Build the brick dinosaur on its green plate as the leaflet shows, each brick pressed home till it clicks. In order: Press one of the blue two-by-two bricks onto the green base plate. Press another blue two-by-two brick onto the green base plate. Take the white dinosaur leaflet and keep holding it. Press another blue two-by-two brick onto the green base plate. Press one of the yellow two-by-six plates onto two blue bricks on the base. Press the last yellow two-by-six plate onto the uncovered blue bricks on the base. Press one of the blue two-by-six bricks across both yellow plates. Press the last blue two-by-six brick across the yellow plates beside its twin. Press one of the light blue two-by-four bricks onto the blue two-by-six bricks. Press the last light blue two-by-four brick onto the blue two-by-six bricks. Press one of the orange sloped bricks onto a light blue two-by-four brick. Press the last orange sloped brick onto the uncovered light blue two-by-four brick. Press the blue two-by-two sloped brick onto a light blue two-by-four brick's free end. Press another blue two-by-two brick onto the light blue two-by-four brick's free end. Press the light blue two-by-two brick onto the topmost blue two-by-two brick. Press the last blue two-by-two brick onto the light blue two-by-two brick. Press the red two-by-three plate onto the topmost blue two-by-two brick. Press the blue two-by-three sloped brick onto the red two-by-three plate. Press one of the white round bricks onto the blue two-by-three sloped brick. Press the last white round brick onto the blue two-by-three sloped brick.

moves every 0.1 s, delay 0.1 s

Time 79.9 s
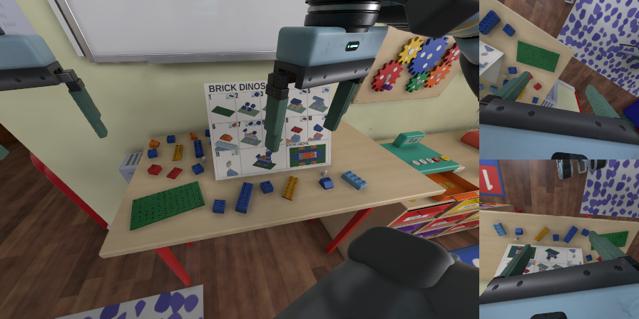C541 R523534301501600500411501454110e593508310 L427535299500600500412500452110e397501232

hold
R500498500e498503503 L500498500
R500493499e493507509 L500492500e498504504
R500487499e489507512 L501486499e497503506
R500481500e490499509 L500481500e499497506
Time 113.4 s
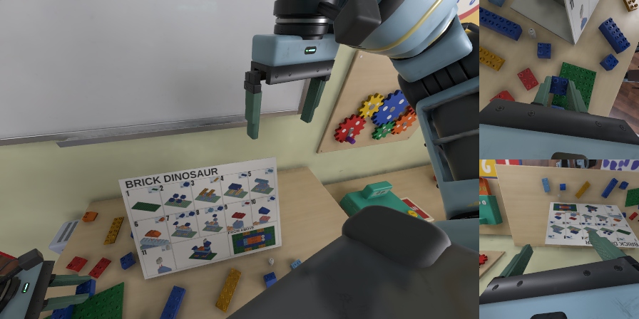C541 R517536313500600500411500454110e584517321 L402627272546585525547500412031e365560185

L503515494
L501510498
hold
hold
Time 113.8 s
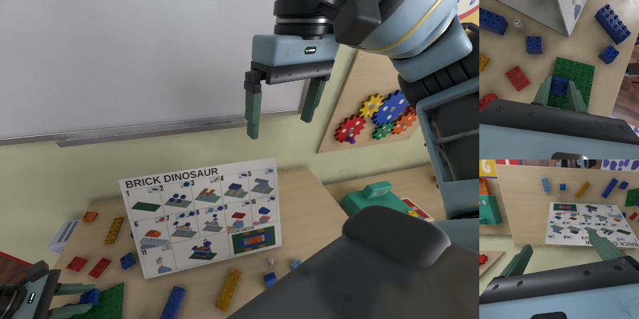C541 R517536313500600500411500454110e584517321 L403632269547585523543500410031e365562184

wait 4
L501502500500501501500
L502504499500502501500
L502505499
L500505500
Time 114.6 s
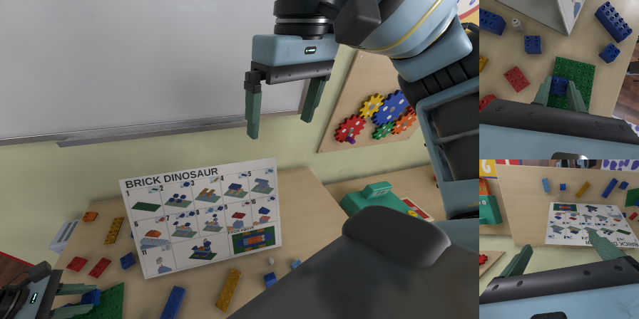C541 R517536313500600500411500454110e584517321 L403633269547586522542500409031e366562185

L500505500
L500504500
L500503500
hold
hold
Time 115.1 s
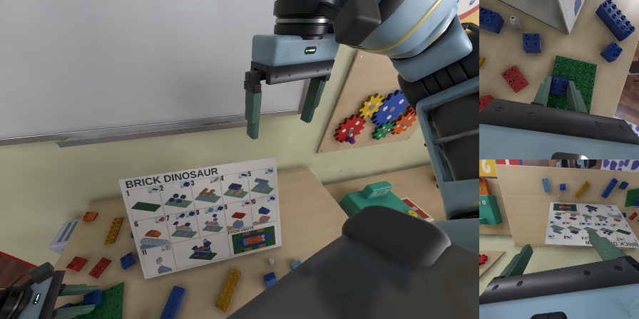C541 R517536313500600500411500454110e584517321 L403635269547586522542500409031e366563185

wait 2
L501506500499500501500
L501509501
L502511501
L501511500500500501500e500500504
hold
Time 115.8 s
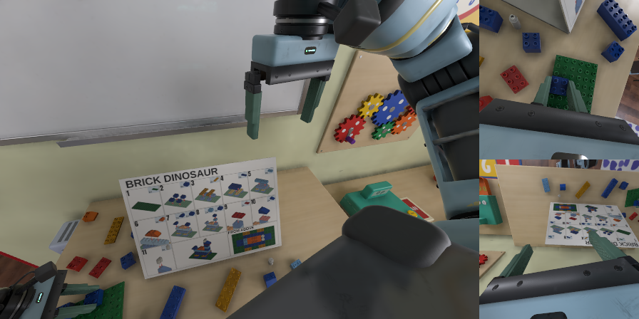C541 R517536313500600500411500454110e584517321 L403636270547586521542500409031e366563186

L501510500
L501506499
L500502499500500500500
L500501499
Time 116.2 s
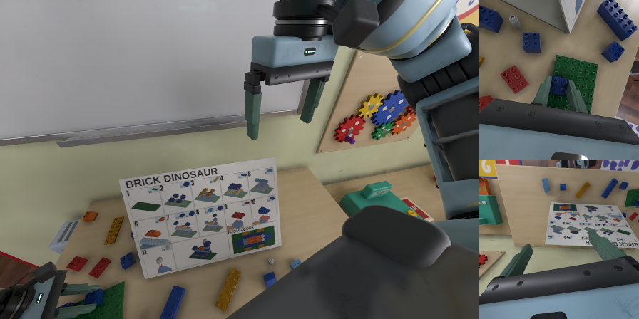C541 R517537313500600500411500454110e584517321 L403636269546586522542500409031e365562186

hold
hold
hold
L500501500500500500513
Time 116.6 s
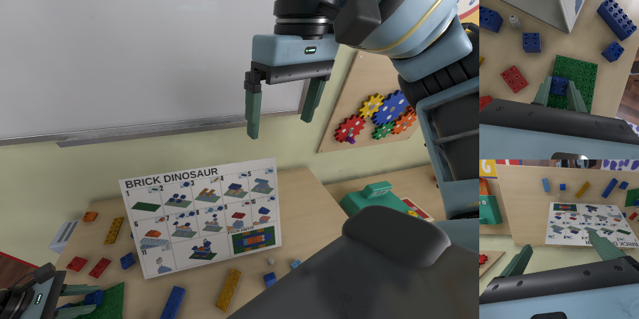C541 R517536313500600500411500454110e584517321 L403635269547586522542500409031e365562186

hold
hold
hold
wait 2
L499498499498500503500
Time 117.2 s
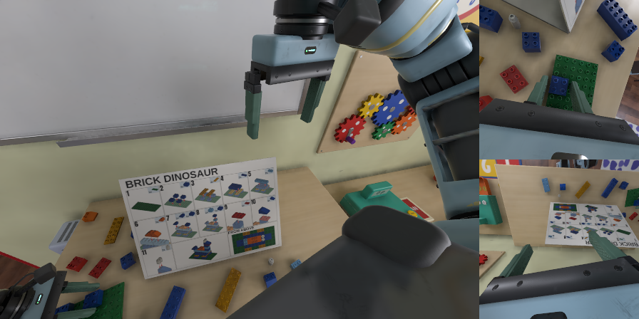C541 R517536313500600500411500454110e584517321 L403636269547586522542500409044e366562186

L498495499497500506500
L498491499495500510500
L497489498493500513500
L496487499493500515500
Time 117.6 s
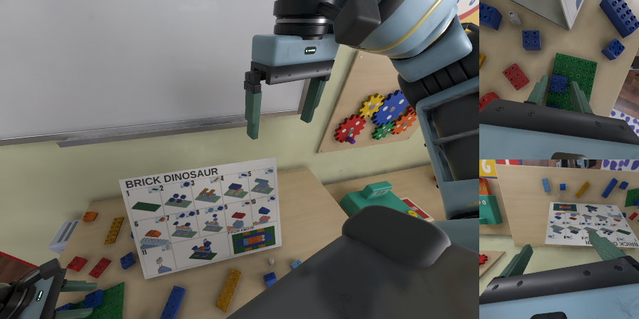C541 R517536313500600500411500454110e584517321 L402633269537591517542500409044e365561187

L496487499493501516500
L497487498493501516500
L496487498493500515500
L496489498494500513500
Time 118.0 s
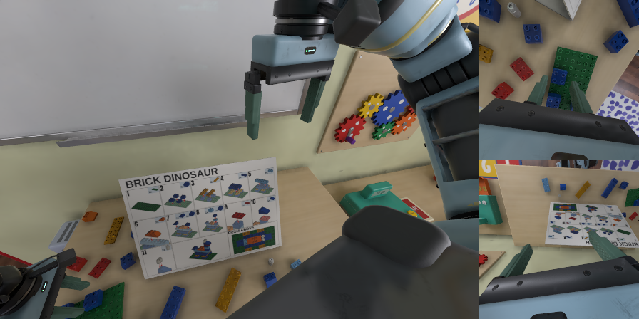C541 R517536313500600500411500454110e584517321 L401627268514599507542500409044e365557193

L497491499495500510500
L498494499496500507500
L500496500498500504500
L500498500499500502500
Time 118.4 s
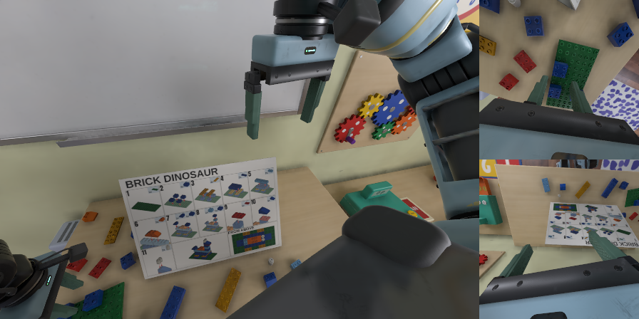C541 R517536313500600500411500454110e584517321 L400624267501600500542500409044e365555199

hold
hold
hold
B499503502
B498507504
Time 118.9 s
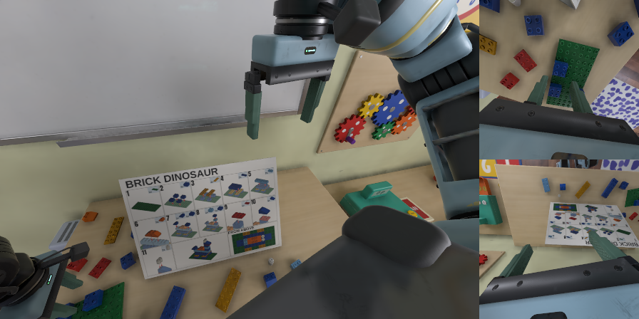C541 R517536313500600500411500454110e584517321 L400623268500600500542500409044e365555200

B497512507
B495517510
L499501499 B494521513
B493525516
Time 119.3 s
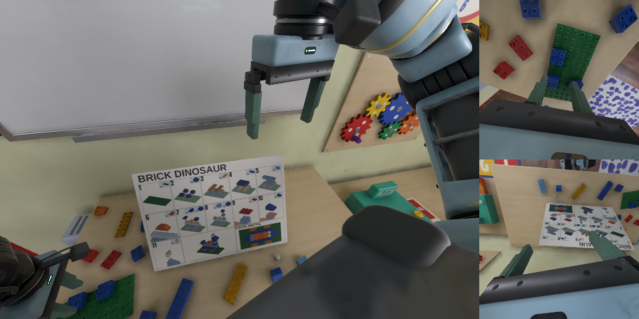C541 R517537313500600500411500454110e586517321 L400623267500600500542500409044e366555201

B492528518
B490531520
B490534521
B489536522
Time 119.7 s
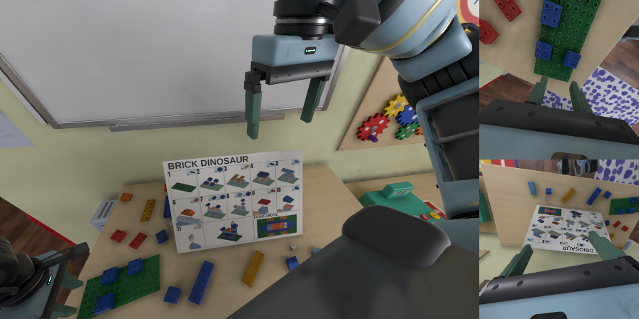C541 R517537313500600500411500454110e587517321 L400624267500600500542500409044e367555202

B489537523
B489537523
B489537523
B489536522
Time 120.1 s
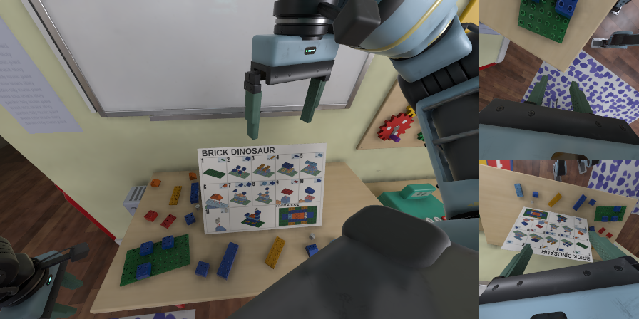C541 R517536313500600500411500454110e587517322 L400624267500600500542500409044e367555203

B490534521
B491532520
B491529519
B492526516
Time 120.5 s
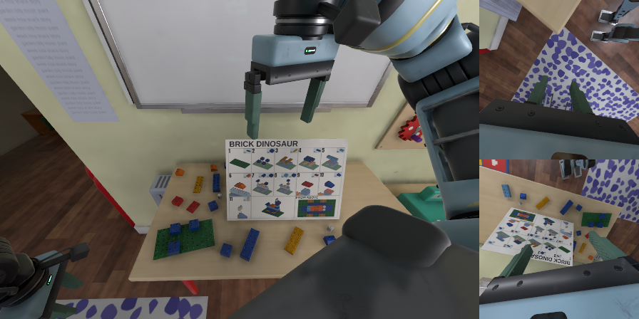C541 R517536313501600500411501454110e586517322 L400624267500600500542500409044e367555202

B494522514
B495518511
B496513508
B497508505
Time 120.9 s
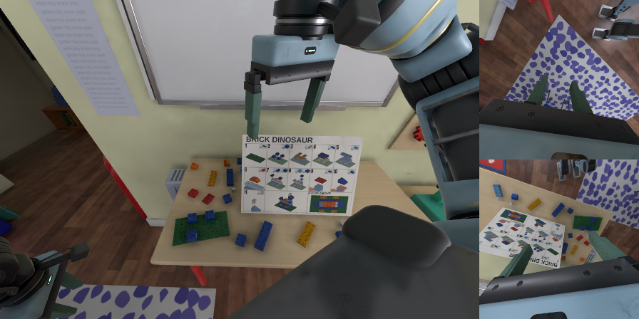C541 R517536313501600500411501454110e585517321 L400624268500600500542500409044e366555201

hold
hold
hold
hold
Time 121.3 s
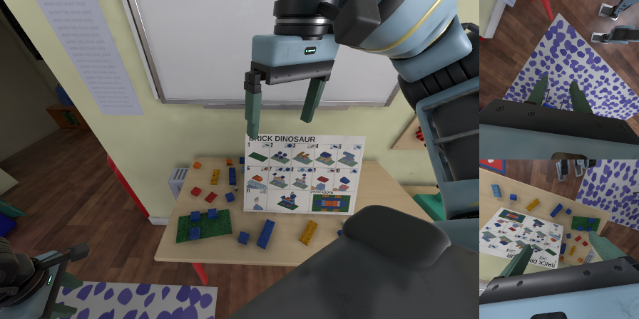C541 R517536313500600500411500454110e584517321 L400623267500600500542500409044e365555200

hold
R503501502500503499460
R507503506499508498460e506498497
R510506511498512496460e509496495
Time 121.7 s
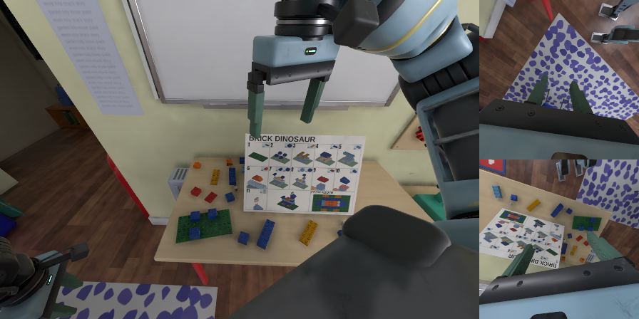C541 R518537313502600500410501457096e585517321 L400624268500600500542500409044e366555200

R512507513498515495460e510495494
R514507513498517495471e511496494
R515507514498517495500e511496494
R515508514497517495500e510496494
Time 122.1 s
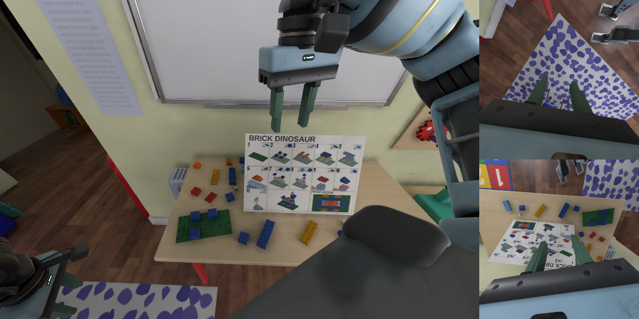C541 R524540319508600495403507478046e589516319 L400623268500600500542500409044e365555200

R514508514497517495500e510497494
R514507514497517495500e508498495
R514507513496517495500e507499496
R513507513495517496500e507499496
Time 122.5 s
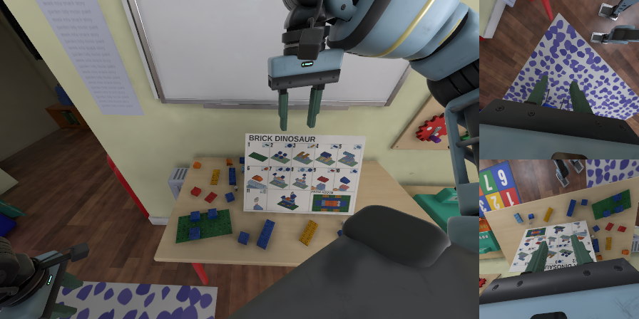C541 R530543325513598488401514503046e593514316 L400623267500600500542500409044e365555200

R513507513496517497500e507499496
R513508514496517497500e507501497
R513507513495517497500e505501498
R513508513494517497500e505502498
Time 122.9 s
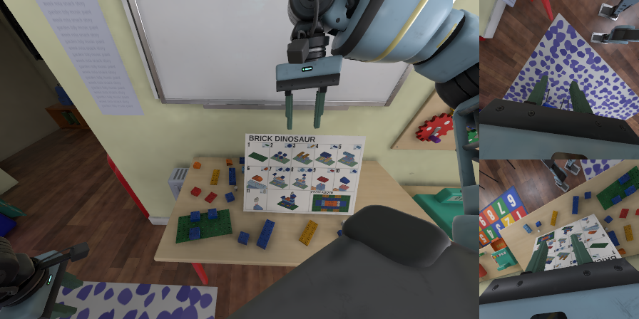C541 R535546330514597479405519524046e596514315 L400623268500600500542500409044e365555200

R513507513495517497500e505502498
R513507514495517498500e505504499
R512507514495516499500e505504499
R512508513494516499500e504505500
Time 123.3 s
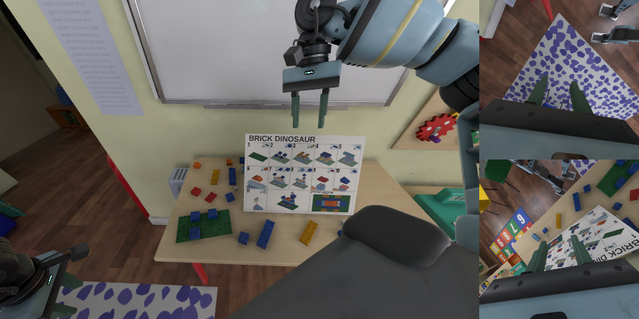C541 R541550336510594466416526548046e598516314 L400624268500600500542500409044e365555200

R512507513494516499500e504505500
R512507513494516499500
R511507514495516500500
R511508514495516501500
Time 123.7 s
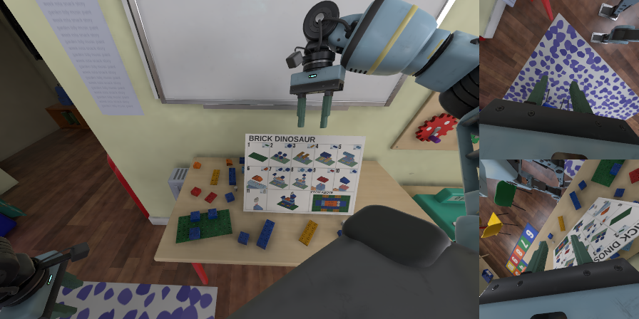C541 R546553342501590456430532564046e600518314 L400624268500600500542500409044e365555200

R511507514494516501500
R511507514494516501500
R511507514494516501500
R511507514495516502500
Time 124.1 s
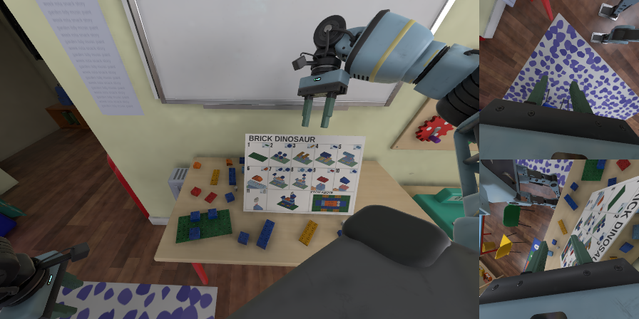C541 R551556348488586450447537576046e602522314 L400624268500600500542500409044e365555200

R510508515495516502500
R510508515495516503500
R509508516495516503500e502504500
R509508516496516503500
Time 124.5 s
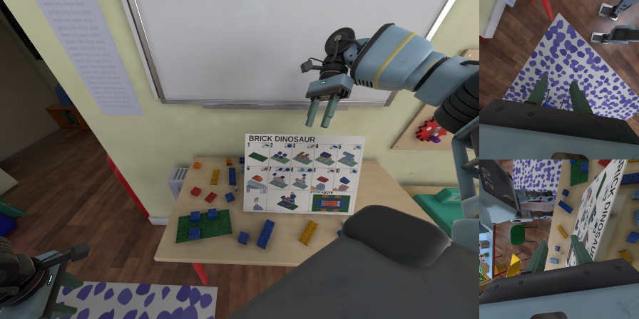C541 R556559354473581448465542584046e604525314 L400624268500600500542500409044e365555200

R508508516496515504500
R507510516496515504500
R506511517496516504500
R504512518497516504500
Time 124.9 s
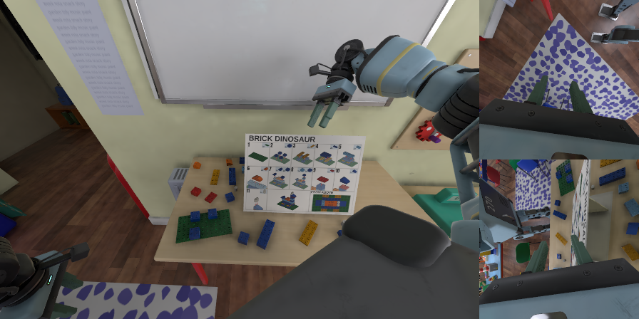C541 R559563361457576451483546587046e604528314 L400624267500600500542500409044e365555200

R503513519497515505500
R501512518498514505500
R499512516499512504500
R498509511499508502500
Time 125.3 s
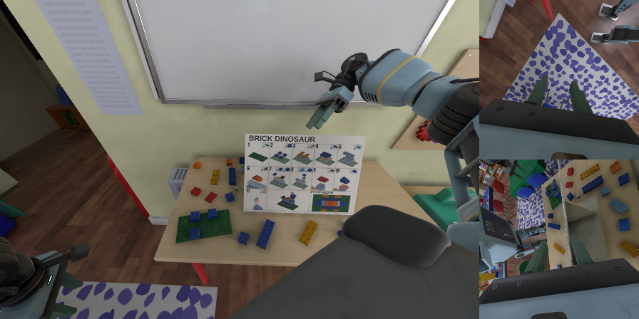C541 R560569369442571459499549587046e605532315 L400624267500600500542500409044e365555200

R498507507499505501500
R499503504500503501500
R500501501
hold
